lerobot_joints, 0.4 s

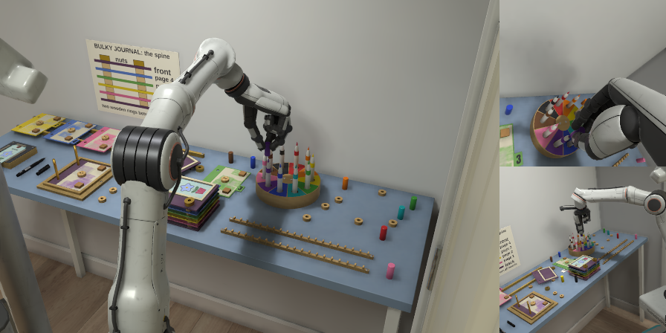R joints -37 15 76 -58 82 41, 636 294 177, 3 -3 -100, 94 -34 4, 4, tips 22 53 176, 34 76 178, 9 80 178, -14 60 79, -31 59 72. Torso joints 287. Base. Camera -168 -559 811, 56 65 -52, 75 -66 0
{"j1.pos": -36.8, "j2.pos": 15.4, "j3.pos": 76.3, "j4.pos": -58.3, "j5.pos": 81.6, "j6.pos": 40.5, "grip.pos": 3, "thumb_x.pos": 21.6, "thumb_y.pos": 52.9, "thumb_z.pos": 176.3, "index_x.pos": 34.0, "index_y.pos": 75.8, "index_z.pos": 178.3, "middle_x.pos": 8.6, "middle_y.pos": 80.1, "middle_z.pos": 177.8, "ring_x.pos": -14.0, "ring_y.pos": 60.2, "ring_z.pos": 79.4, "little_x.pos": -31.2, "little_y.pos": 59.2, "little_z.pos": 71.9, "t1.pos": 286.9, "forward.pos": 0.0, "left.pos": 0.0, "turn_left.pos": 0.0}

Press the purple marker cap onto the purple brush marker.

{"j1.pos": -36.9, "j2.pos": 15.0, "j3.pos": 78.1, "j4.pos": -58.4, "j5.pos": 79.8, "j6.pos": 42.3, "grip.pos": 0, "thumb_x.pos": 22.6, "thumb_y.pos": 65.9, "thumb_z.pos": 172.4, "index_x.pos": 32.2, "index_y.pos": 69.4, "index_z.pos": 175.9, "middle_x.pos": 8.3, "middle_y.pos": 73.7, "middle_z.pos": 174.9, "ring_x.pos": -14.4, "ring_y.pos": 60.3, "ring_z.pos": 79.4, "little_x.pos": -30.7, "little_y.pos": 59.2, "little_z.pos": 71.8, "t1.pos": 287.0, "forward.pos": 0.0, "left.pos": 0.0, "turn_left.pos": 0.0}
